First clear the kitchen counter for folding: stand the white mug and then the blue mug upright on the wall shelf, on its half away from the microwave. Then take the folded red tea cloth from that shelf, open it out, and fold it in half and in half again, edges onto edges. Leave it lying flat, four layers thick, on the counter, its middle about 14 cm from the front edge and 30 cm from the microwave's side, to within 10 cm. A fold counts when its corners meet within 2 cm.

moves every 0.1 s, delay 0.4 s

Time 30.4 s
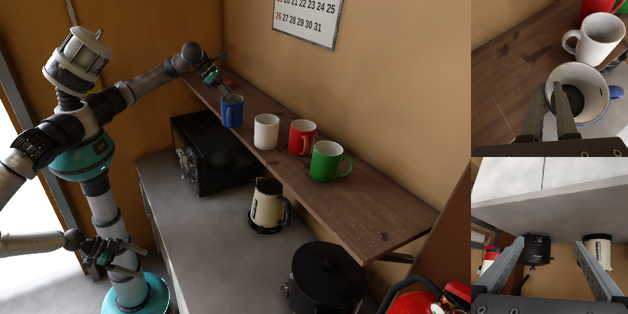C535 R425725409579562504495500600080e319660387 L509617506566575491486500401013e440604564

L500509499500500500500
L499504499
hold
hold
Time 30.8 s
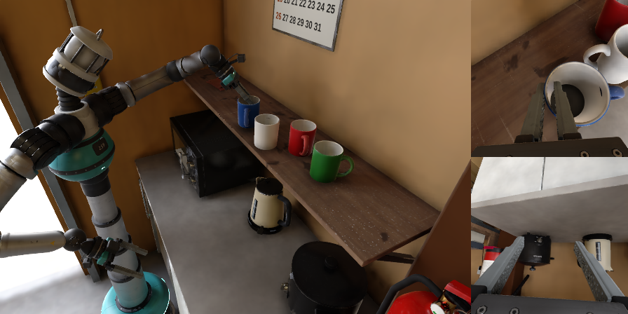C535 R425725409579562504495500600080e319660387 L522622512566574491486500401013e442607564

L500502500
L500504500
hold
hold
hold
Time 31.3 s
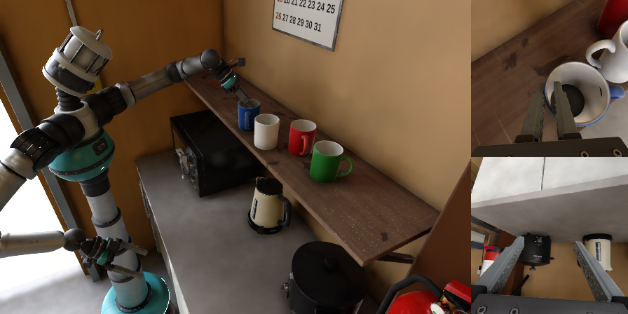C535 R425725409579562504495500600080e319660387 L522624512566574491486500401013e442608564

L501500498
L502498497
L504497493
L505498492
L504500494
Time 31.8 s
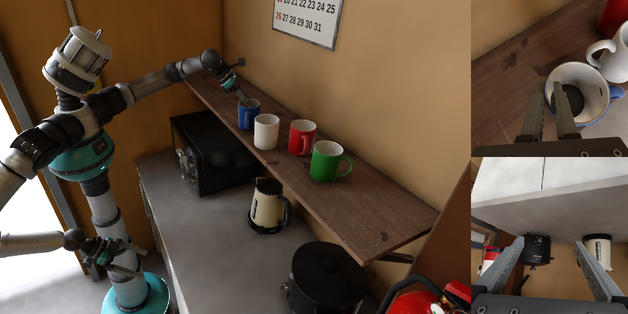C535 R425725409579562504495500600080e319660387 L522625513566574490486499401013e442608564

L502503497499500500525
hold
L501502499500500500500
hold
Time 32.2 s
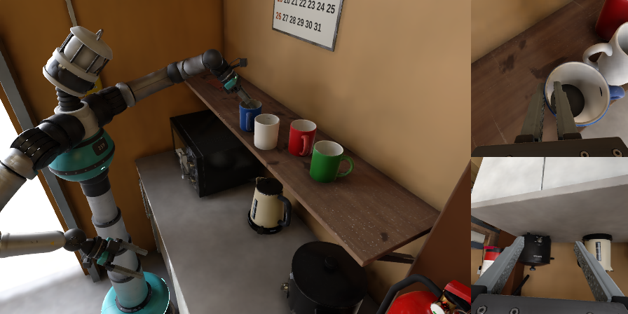C535 R425725409579562504495500600080e319660387 L524624510566575491486500401013e444608561

hold
hold
hold
hold
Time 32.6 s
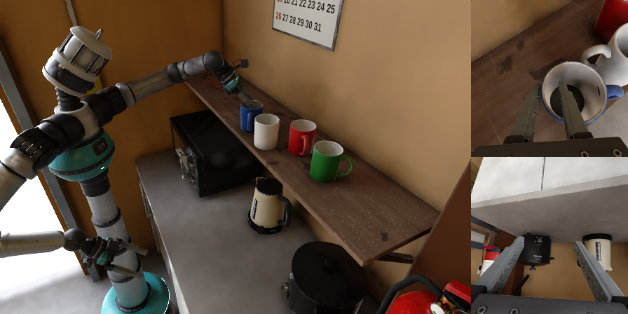C535 R425725409579562504495500600080e319660387 L524625509566574490486500401037e444608561

L499499500
L497495501
L495489501
L491481501
L488474501500500500503
L484471504
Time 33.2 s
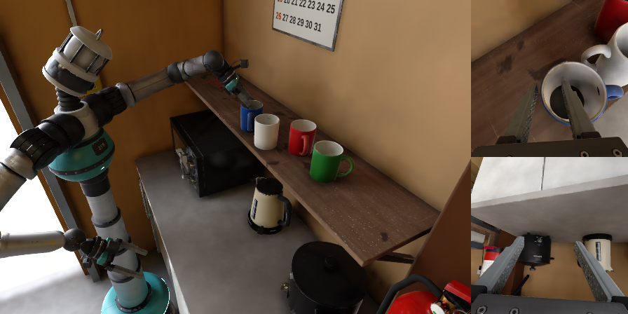C535 R425725409579562504495500600080e319660387 L524625509566575491486500401038e444608561

L481474507500500500508
L476480513
L473486518
L478491516
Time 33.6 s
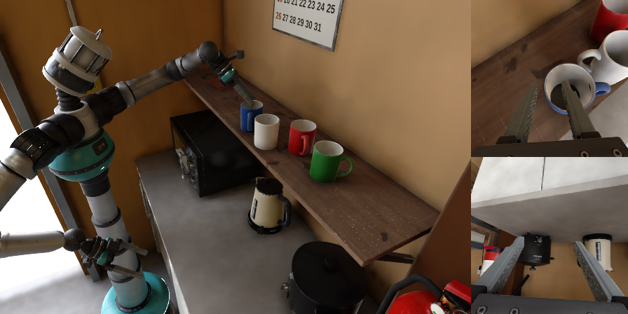C535 R425725409579562504495500600080e319660387 L519614510566574491486500401041e442604562

L486496510
L494499504
L499500500500500500503
hold
